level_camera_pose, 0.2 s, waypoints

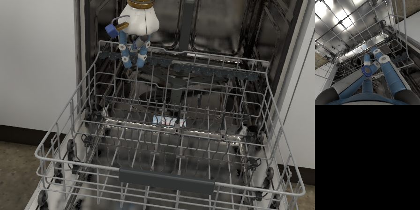R -22 357 779, -2 99 14, -40 -14 90, 30, tips 0 34 130, 13 12 155, -15 8 155. Camera 814, 5 52 85, 100 -9 0
R495589445498599514460486590030t500500500i500500500m500500500

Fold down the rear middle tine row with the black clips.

R492596442498597523474477594029m501500500
